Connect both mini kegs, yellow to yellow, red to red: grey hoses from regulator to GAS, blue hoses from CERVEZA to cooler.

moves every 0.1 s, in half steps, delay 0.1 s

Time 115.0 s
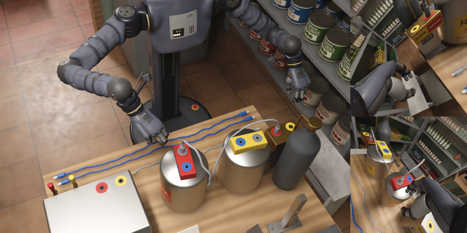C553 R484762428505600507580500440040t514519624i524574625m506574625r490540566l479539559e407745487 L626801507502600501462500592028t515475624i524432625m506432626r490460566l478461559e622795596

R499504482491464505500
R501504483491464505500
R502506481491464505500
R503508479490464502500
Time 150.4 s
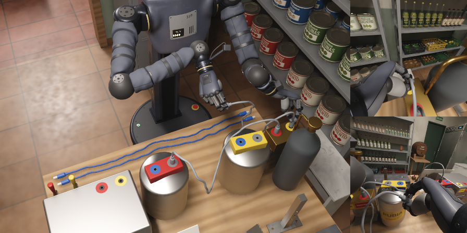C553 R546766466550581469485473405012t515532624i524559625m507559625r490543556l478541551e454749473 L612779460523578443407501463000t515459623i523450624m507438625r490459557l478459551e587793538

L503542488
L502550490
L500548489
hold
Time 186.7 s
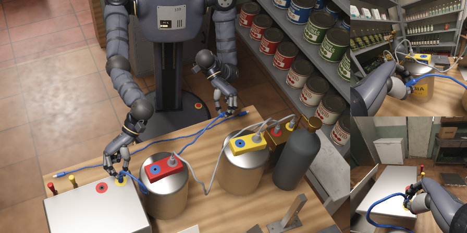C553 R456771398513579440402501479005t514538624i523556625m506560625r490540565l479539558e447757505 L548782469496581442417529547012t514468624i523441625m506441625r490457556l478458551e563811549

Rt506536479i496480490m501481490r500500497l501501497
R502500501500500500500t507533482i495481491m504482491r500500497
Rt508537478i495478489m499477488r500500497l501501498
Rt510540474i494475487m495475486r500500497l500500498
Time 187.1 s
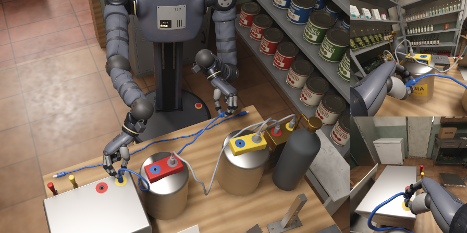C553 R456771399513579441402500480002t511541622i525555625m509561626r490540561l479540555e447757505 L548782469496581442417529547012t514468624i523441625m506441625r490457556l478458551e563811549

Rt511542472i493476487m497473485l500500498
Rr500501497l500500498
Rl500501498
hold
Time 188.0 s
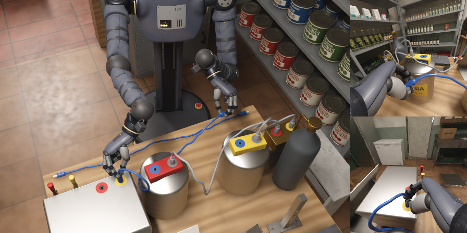C553 R456771398512579439402500480000t509543621i524553625m506562626r490542556l478542551e447757505 L548781469496581442417530547012t514468624i523441625m506441625r490457556l478458551e563811549

R502552490t512535479i494480490m498475487r500501500
R500554489t511531483i495483492m498477489
R500562489t510527487i495485493m497480491r500500501l500499501
R500568489t509523490i495487494m497482492r500500502l501499502
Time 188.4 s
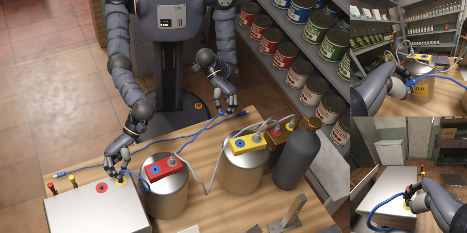C553 R456772398512578438402499479000t509543621i525552625m508562626r490543556l478542551e448757505 L548781470496581441417530547012t514468624i523441625m506441625r490457556l478458551e563811549

R499570488t508518494i497489496m498484494r500499502
Rt509513496i499490496m501486495r500499502l501499502
Rt507507499i498493498m499489497r500499502l500499502
Rt506502500i498495498m500491497r500499503l500499502
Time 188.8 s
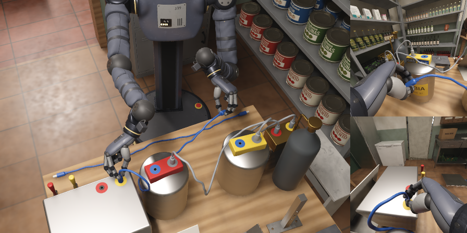C553 R457772398512577437402498479001t510542622i525555626m506563626r490542558l479541553e448758505 L548781470496581441417530547012t514468624i523441625m506441625r490457556l478458551e563811549

hold
Rt503503500r500500502l501500502
R498552486t502503500m499490497 L498504484499498502500
R498520490t500498501i498497498m499494498r500500502l500500502 L500500480494492504500e501496498
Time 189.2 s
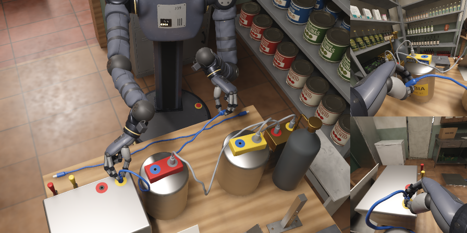C553 R457773399513577438402499479005t515541622i526558627m507564626r490541561l479540555e447759505 L548781470496581441417530547012t514468624i523441625m506441625r490457556l478458551e563811549

R498496495t500489502i500505499m499501499r500500502l500499502 L504494477489486504500
R498494495t500485502i499510499m499504499r500500502l500499503 L505486478482482505500
R501494498t500486501i500511500m500505499r500500502 L505476485476478509500
Rt500492500i499506500m500504499 L507470490474474508500m499515493
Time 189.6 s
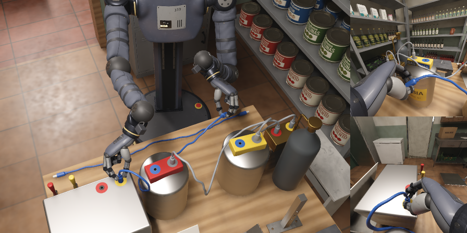C553 R456773398513580441402500479016t515532624i525562625m506565626r490541564l479539558e447758505 L549779466499576435412530536012t514468624i523441625m506441625r490457556l478458551e562811548

R499494508t500497500i499502500m500502500r500499501 L508468488474474508500
R496494514r500499501 L506472483474476508500
R492492523t500501500 L506472483474476508500
R488486536t500501500m500499500 L506472483476474509500
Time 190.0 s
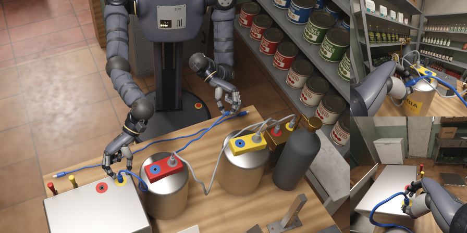C553 R456772400513579440402500479029t515524624i524568625m506569625r490540565l479539559e446759505 L551772463508562422405529514012t514468624i523441625m505441625r490457556l478458551e557809546

R482482549e454534505 L507474485475474511500
R477480556502500501500 L505478485475476511500e488484479
R469484554504500500500 L506480481475476511500e501478474
R459494543 L509482480475476511500e507474470
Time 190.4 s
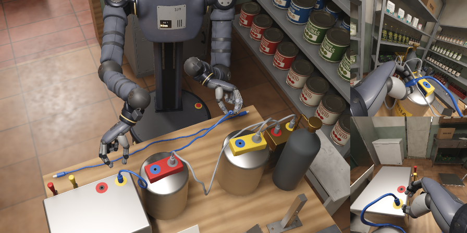C553 R453768409513579441402500480028t515525624i524568625m506568625r490540566l479539559e437767507 L552766459519548415403522491012t513468624i523441625m505441625r490457556l478458551e553806542

R452502533504500500500 L510486478475476511500e507472470
R452506524505498498500 L508488477477476512500e507468470
R460502517505498498500 L508490477477478512500e502468472
R474502515 L509494480480482511500e496476479
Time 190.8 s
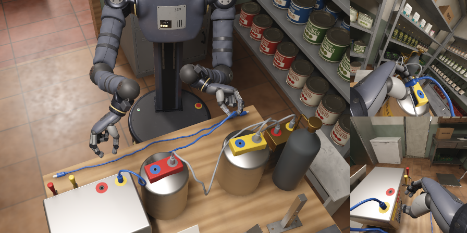C553 R443767417514581443402502479028t515525624i524568625m506568625r490540566l479539559e427772509 L554762454532535412405510470012t513468624i523441625m505440625r490457556l478458551e554800535

R488498512 L508498482485486509500e497480481
R494498508 L508498488491490505500e499486487
R496498505 L504498495497496503500t506473490
hold
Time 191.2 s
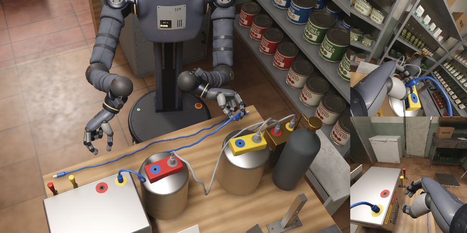C553 R439767420514582444402502479028t515525624i524568625m506568625r490540566l479539559e424773511 L556761450540527412409501459012t513468624i523441625m505440625r490457556l478458551e554796531

L500500500499500502500
L500500500
hold
hold
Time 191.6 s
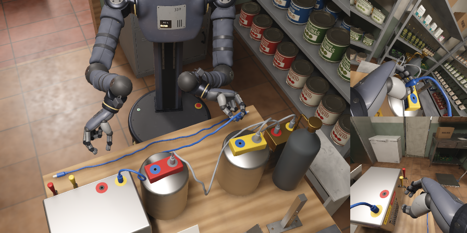C553 R439767420514582444402502479028t515525624i524568625m506568625r490540566l479539559e424773511 L556761449540527412409500459012t513468624i523441625m505441625r490457556l478458551e553796531

hold
hold
L503500484495500498500
L506500463491498496500
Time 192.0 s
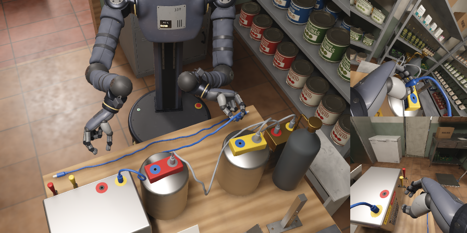C553 R439767420514582444402502479028t515525624i524568625m506568625r490540566l479539559e424773511 L556761449540526412409500459012t513468624i523441625m505441625r490457556l478458551e553796531

L509500447485498493500
L507502440479500493500e507476484
L507512446474500490500e512482488
L507522459472500490500
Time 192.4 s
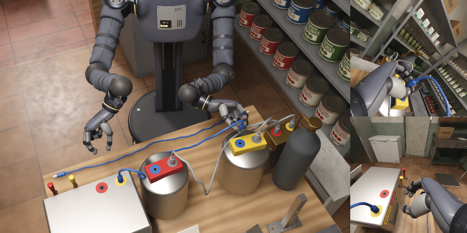C553 R439767420514582444402502479028t515525624i524568625m506568625r490540566l479539559e424773511 L558761437542513410409499458012t513468624i523441625m505441625r490457556l478458551e553792528

L504532477480500491500
L501536494489500495500
L499528502495500498500
L501514503
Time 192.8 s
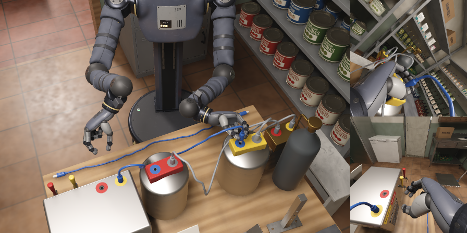C553 R439767420514582444402502479028t515525624i524568625m506568625r490540566l479539559e424773511 L558767433543498410410499457012t514468624i523441625m505441625r490457556l478458551e554792529

Lt505470487i499513495
L500502500
hold
hold
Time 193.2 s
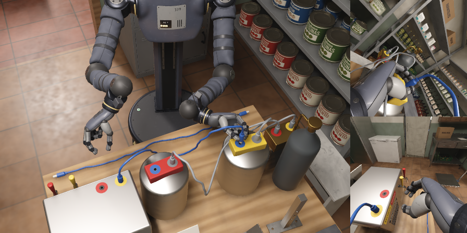C553 R439767420514582444402502479028t515525624i524568625m506568625r490540566l479539559e424773511 L558768433543498410410499457012t514468624i524441625m505441625r490457556l478458551e554793529

hold
hold
hold
L499504502
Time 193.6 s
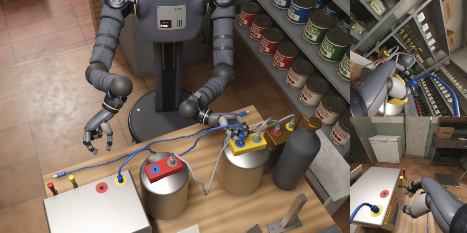C553 R439767420514582444402502479028t515525624i524568625m506568625r490540566l479539559e424773511 L558768433543498410410499457012t514468624i524441625m505441625r490457556l478458551e554793529

L500510504
L501512503
L500508500
L500508500
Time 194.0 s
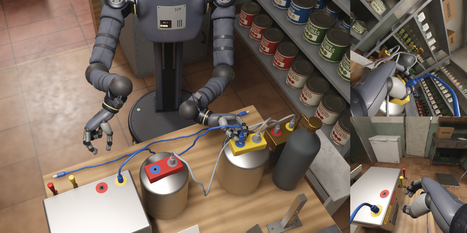C553 R439767420514582444402502479028t515525624i524568625m506568625r490540566l479539559e424773511 L559770433543498410410499457012t514468624i524441625m505441625r490457556l478458551e554794530

L501508503
L501508503
L499508502
L499510497
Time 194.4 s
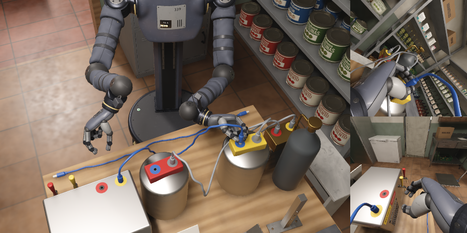C553 R439767420514582444402502479028t515525624i524568625m506568625r490540566l479539559e424773511 L558771434543497410409499457012t515468624i524441625m505441625r490457556l478458551e554794530

L498512495
L501512494
L502512495
R501502498 L502514496
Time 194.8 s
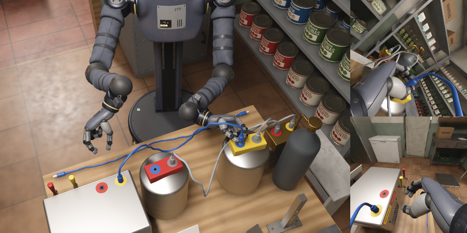C553 R439767420514582444402502479028t515525624i524568625m506568625r490540566l479539559e424773511 L558772433543497410410499457012t516467624i524441625m505441625r490457556l478458551e554794530

L501514498
hold
L501512498
hold
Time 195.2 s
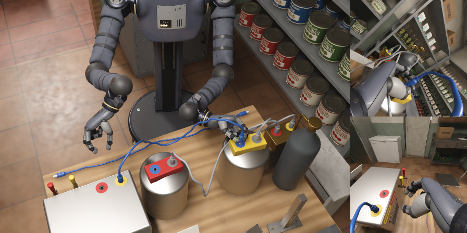C553 R439767421514582444402502479028t515525624i524568625m506568625r490540566l479539559e424773511 L558772434543497410410499457012t516467624i524440625m505441625r490457556l478458551e554794530

hold
hold
hold
hold
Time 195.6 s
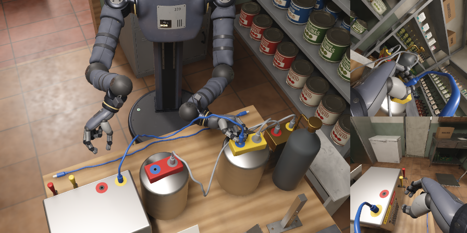C553 R439767421514582444402502479028t515525624i524568625m506568625r490540566l479539559e424773511 L558772434543497410410499457012t516467624i524440625m505441625r490457556l478458551e554795530

L500512496506500501500
L498514495509500500500
hold
hold
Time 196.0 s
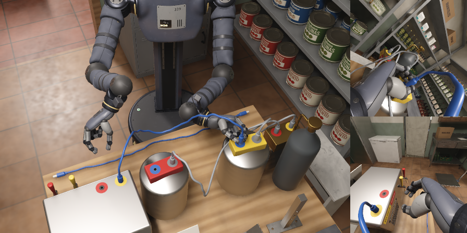C553 R439767421514582444402502479028t515525624i524568625m506568625r490540566l479539559e424773511 L558772433543500410410500457012t516467624i524440625m505441625r490457556l478458551e554794530

L499512497
hold
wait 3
L500504500t502473489i497514495m500515493
L500496500t501483494i498507497m500508496r500501502l500501501
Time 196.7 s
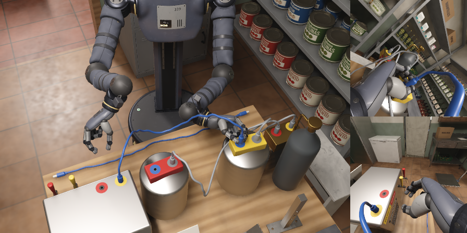C553 R439767421514582444402502479028t515525624i524568625m506568625r490540566l479539559e424773511 L558773433543500410410501457012t516467624i524440625m505441625r490457556l479458551e553794530

L500496500t500497499i499498500m501498499r500502506l501502505
L499496502500502500500t500505500i500494500m501494500r500502509l501502508
L501492503505502502500i500494500m501494500l500501508
L502490501514504504500t500506501m501495500r500501505
